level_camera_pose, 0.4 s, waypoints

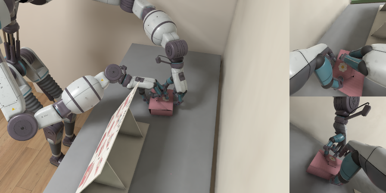R 46 826 838, 47 87 -12, 85 -49 -21, 58, tips 21 5 153, 21 112 154, 8 54 93. L 115 838 862, -32 94 14, -56 -31 77, 40, tips 22 -16 145, 22 -99 146, 8 -55 93. Base. Camera 886, -1 69 72, 100 2 0
R512706460547587488585451479058t500500500i500500500m500500500 L529709465468594514444469577040t500500500i500500500m500500500 B500500500

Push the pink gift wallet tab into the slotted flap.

R512706460547587488585451478043t501504500 L529710465468594514444469577038t499499500i500502500
